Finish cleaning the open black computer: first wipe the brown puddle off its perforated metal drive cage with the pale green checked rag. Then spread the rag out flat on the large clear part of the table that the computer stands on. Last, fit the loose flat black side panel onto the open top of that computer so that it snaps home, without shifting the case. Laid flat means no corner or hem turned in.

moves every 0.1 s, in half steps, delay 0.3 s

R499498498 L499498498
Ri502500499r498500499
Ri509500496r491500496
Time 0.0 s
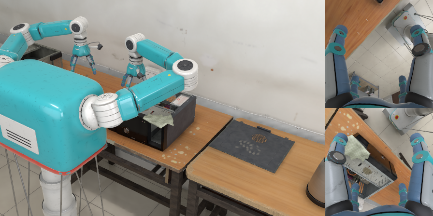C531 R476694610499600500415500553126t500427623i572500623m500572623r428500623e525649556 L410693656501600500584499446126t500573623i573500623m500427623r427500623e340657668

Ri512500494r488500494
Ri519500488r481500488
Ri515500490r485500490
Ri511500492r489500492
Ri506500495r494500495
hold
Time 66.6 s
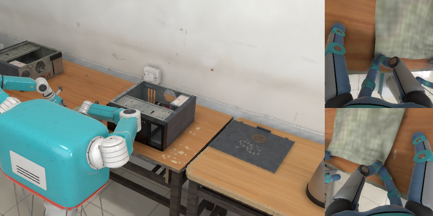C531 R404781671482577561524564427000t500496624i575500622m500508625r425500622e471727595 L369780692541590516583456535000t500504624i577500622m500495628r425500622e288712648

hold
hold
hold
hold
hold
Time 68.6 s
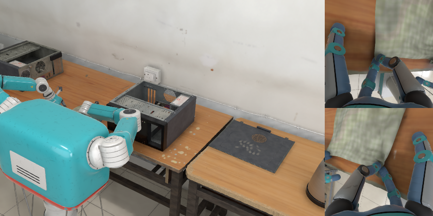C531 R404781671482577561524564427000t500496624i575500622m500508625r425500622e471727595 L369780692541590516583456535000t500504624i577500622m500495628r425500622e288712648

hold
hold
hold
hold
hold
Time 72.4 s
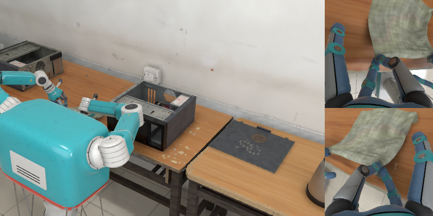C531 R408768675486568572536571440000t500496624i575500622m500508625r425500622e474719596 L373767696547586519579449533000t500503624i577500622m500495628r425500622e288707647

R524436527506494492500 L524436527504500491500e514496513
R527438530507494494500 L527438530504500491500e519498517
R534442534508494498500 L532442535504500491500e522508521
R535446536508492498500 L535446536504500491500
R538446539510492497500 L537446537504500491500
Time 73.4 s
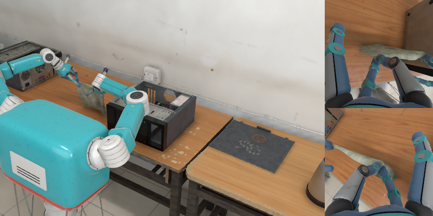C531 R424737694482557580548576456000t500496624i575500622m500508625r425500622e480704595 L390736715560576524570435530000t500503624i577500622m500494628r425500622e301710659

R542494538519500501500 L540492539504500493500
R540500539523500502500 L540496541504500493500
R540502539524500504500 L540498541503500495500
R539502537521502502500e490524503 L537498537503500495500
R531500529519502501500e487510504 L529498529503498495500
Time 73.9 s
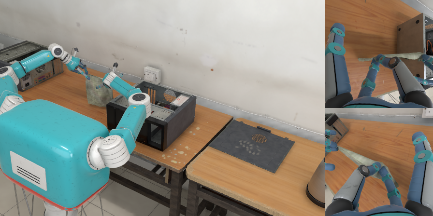C531 R436734706481542589547583471000t500496624i575500622m500508625r425500622e481709595 L401732727566571526565430528000t500503624i577500622m500494628r425500622e315714666

R520498521515500502500e487510504 L520498521503498495500
R511498511e492512502 L511498511
hold
hold
hold
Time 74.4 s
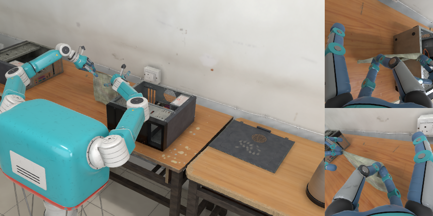C531 R444735714480528594545588483000t500497624i575500622m500508625r425500622e479713595 L409733734568568527563427527000t500503624i577500622m500494628r425500622e325715669

hold
hold
hold
hold
hold
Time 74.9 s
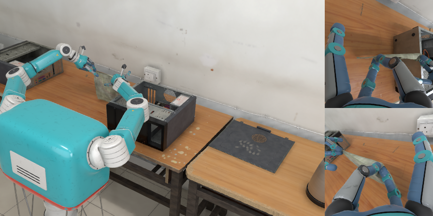C531 R444735714480528594545588483000t500497624i575500622m500508625r425500622e479713595 L409733734568568527563427527000t500503624i577500622m500494628r425500622e324715669

hold
hold
hold
hold
hold
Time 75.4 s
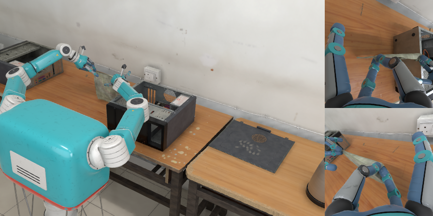C531 R444735714480528594545588483000t500497624i575500622m500508625r425500622e479713595 L409733734568568527563427527000t500503624i577500622m500494628r425500622e324715669

hold
hold
hold
hold
hold
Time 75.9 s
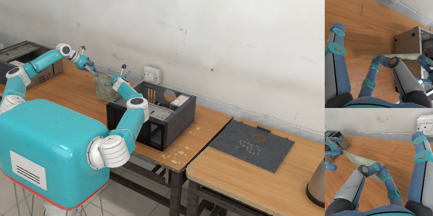C531 R444735714480528594545588483000t500497624i575500622m500508625r425500622e479713595 L409733734568568527563427527000t500503624i577500622m500494628r425500622e324715669

hold
hold
hold
hold
R495502495498500499500 L496504495
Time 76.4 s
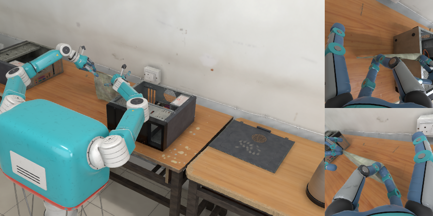C531 R444735714480528594545588483000t500497624i575500622m500508625r425500622e479713595 L409733734568568527563427527000t500503624i577500622m500494628r425500622e324715669

R491510490496500499500 L491512490499500502500
R483518484491500498500 L483518484
R476524480484500496500 L476524480499500504500
R463524473476500494500 L465528470497500505500
R453524465471500493500 L455528465498500507500
R450526460471500493500 L451530459498502507500
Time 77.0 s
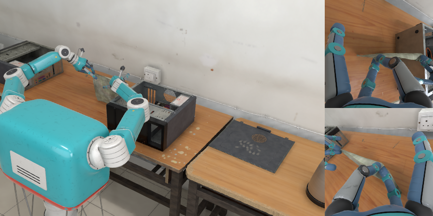C531 R440739711481535592547585477000t500497624i575500622m500508625r425500622e479712595 L406737731567570527564428527000t500503624i577500622m500494628r425500622e320716667

R449528458474502495500 L451532458496502507500
R451530459478502496500 L451530458496500509500
R453528459484502496500 L455530458496500507500
R460528459493506496500 L462528459497500505500
R464528458500508494500 L464528460498500507500
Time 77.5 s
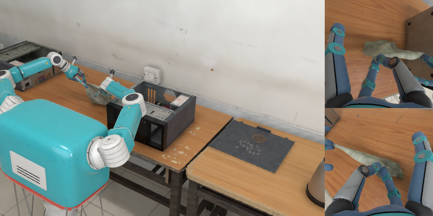C531 R427748700484558580551574456000t500497624i575500622m500508625r425500622e474708596 L392747721561575525569434529000t500504624i577500622m500494628r425500622e305716661

R467528462507508494500 L467526463496500509500
R467528463511508495500e496530501 L470526465496500509500
R468532465512508497500e498546499 L472528466496500507500
R470532467511506501500e498544499 L473532468496500507500
R472536466505504505500 L473536468496502507500
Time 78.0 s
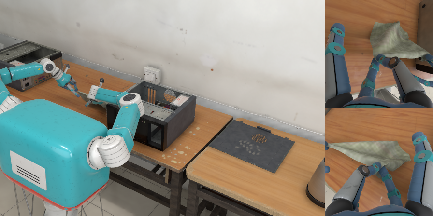C531 R417757689493558581551572454000t500497624i575500622m500508625r425500622e473711597 L383755710556580523574440531000t500503624i577500622m500494628r425500622e295713654

R474540468501504510500 L474538468498502507500
R477538469493502512500 L475538470498500507500
R479536468485500514500 L477536469498500507500
R479534470480500516500 L477534469498500507500
R478530473475500515500 L479532470498500507500
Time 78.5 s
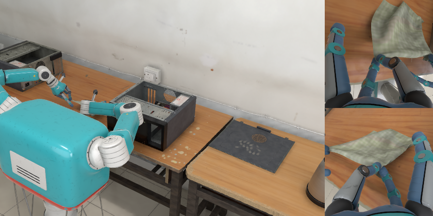C531 R410768681493555583545576453000t500497624i575500622m500508625r425500622e472721596 L376766702550584520578446532000t500503624i577500622m500495628r425500622e290710650

R479524475473500516500 L480526472498500507500
R483518476473502516500 L480520474496500507500
R486514479476504517500 L483516478496500507500
R486512481480504516500 L486514481498500507500
R493514489486504510500 L492514488
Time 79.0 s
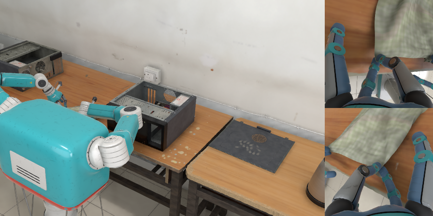C531 R405776673484571569533570436000t500497624i575500622m500508625r425500622e472724596 L370775694545588517581452534000t500504624i577500622m500495628r425500622e287709647

R499514498493504504500 L499514496499500502500
R502512501496502501500 L500512500499500502500
R501508502 L501508502
R500502500
hold
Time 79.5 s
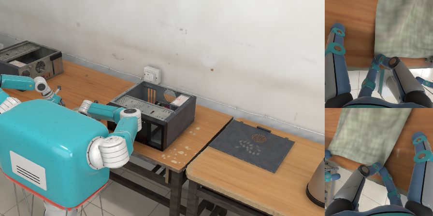C531 R403781671480577560525564427000t500497624i575500622m500508625r425500622e471727595 L368779692541590516583456535000t500504624i577500622m500495627r425500622e287710647

hold
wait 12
R499496498t500507495i505500498m500487492r495500497 Lt500492495i504500498m500517491r495500498
R499494498t500502497i514500492m500492495r488500494 Lt500496497i513500492m500509494r486500493
Rt500491499m500504498r484500491 L500496500t500508499i514500491m500491498r484500491
R500494500t500497499i514500491m500499498r485500490 Lt500503499i511500493m500500495r487500491
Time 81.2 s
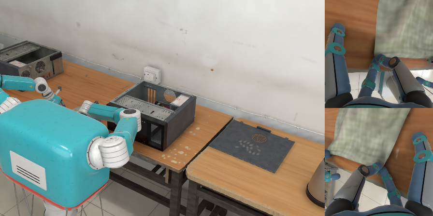C531 R403781671480577560525564427000t500497624i576500622m500508625r424500622e471727595 L368780692541590516583456535000t500504624i577500621m500495628r424500622e287710647

R500494500t500489500i511500492m500508499r490500492 Lt500511500i510500492m500492494
R500494500t500496500m500504500 L499496498t500502500m500498497
R499494498t500491500m500509500 Lt500508500m500490500
R499492498t500497500m500504500r498500498 L498494499t500504500i502500498m500494502r496500497
R501482489t500494500m500507500 L493484496t500508500i502500498m500491501
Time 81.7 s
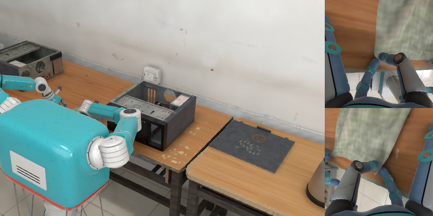C531 R403780671480577560525564427011t500487623i595500610m500512623r406500610e471726595 L368780692541590516583456535008t500512623i593500611m500490621r410500614e287710647

R505472480m500504500 L488470493t500503500i502500498m500496501
R509462473500502500500t500496500m500505500r498500498 L486460494t500505500i504500496m500494500r497500497
R510458470498504501500t500497500 L486460495499498502500r497500497
R514452469495508504500r497500497 L500468506497492505500t500503500r497500497
R520446467490516509500 L516474520496488507500t500502500m500498500
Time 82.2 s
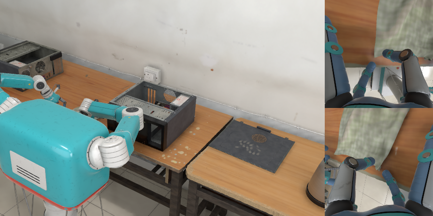C531 R404775667480577561525564427026t500480623i595500610m500519623r406500610e475723595 L366774691541590516583456535024t500519623i592500613m500482623r407500611e286705645

R526438466485524512500 L532482533493484512500
R528434465481528514500r498500498 L542490540492480515500t500501500m500499500
R530434467481528515500i501500499 L545492544492478515500
R538436465481532514500 L547492541492478515500t500501500m500499500
R538432465481532514500i510500492 L549490541492478515500i502500498
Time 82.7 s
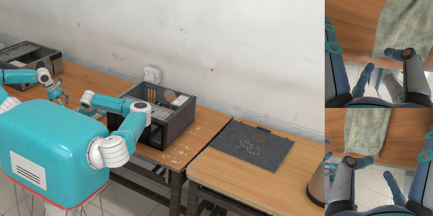C531 R410760659482582555507557418030t500478623i587500616m500521623r406500610e483716594 L371769698531594516581466547031t500522623i592500612m500478623r407500611e293712653

R528434465481530514500i504500496 L545492544492478515500m500499500
R528434465481530515500i503500497 L545492544492478517500i504500496
R530436465481530515500 L545490542494480516500
R526446472484524511500 L536490534495484512500
R515460479488518508500 L525492524496488507500
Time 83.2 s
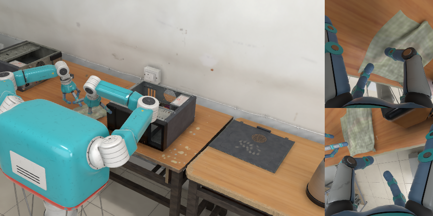C531 R419742649484588545474540412030t500478623i595500610m500521623r406500611e491708592 L384768710514598511573482566033t500523623i591500613m500477623r407500611e315720666

R507478488 L514496513499492504500
hold
R499496498500500500500 L499496498500500500500
hold
Lt500503500m500498500
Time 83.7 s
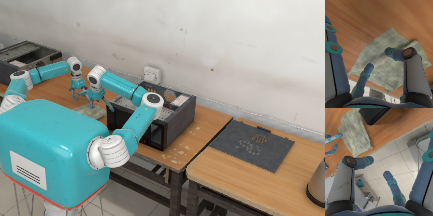C531 R424734644484591539460530413030t500478623i596500608m500521623r406500611e494704590 L390767716505599509567490574033t500523623i592500612m500477623r407500611e328720669

L498498499500500500500
L497500497t500504500m500496500
L496502493499500502500t500504500m500495500
L495504491497500503500
L495506491496500501500t500506500m500494500
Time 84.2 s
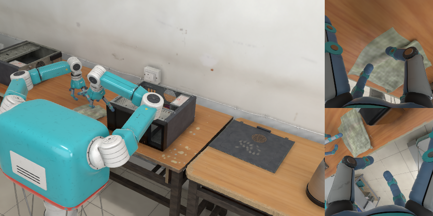C531 R424734644484591539460530413030t500478623i596500608m500521623r406500611e494704590 L390767715505599508567490573038t500526623i592500612m500475623r407500611e328720669

L495506491496500501500t500503500m500496500
L495504491497500503500t500507500m500493500
L495504491497500503500t500503500m500496500
L495504491497500503500t500508500m500492500
L495504491496500501500t500503500m500497500
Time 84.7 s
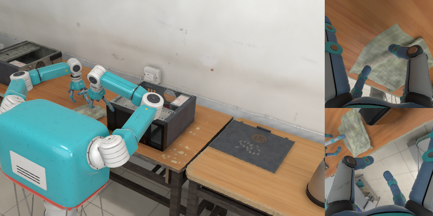C531 R423734644484591539460530413030t500478623i596500608m500521623r406500611e494704590 L389769713503600505567494574052t500533623i592500612m500468623r407500611e328720669

L497504490496500501500t500508500m500492500
L496504493t500503500i502500498m500496500
L496506493499500502500t500508500m500491500
L496506495499500502500t500503500m500497500
L498504494498500501500t500507500i502500498m500492500
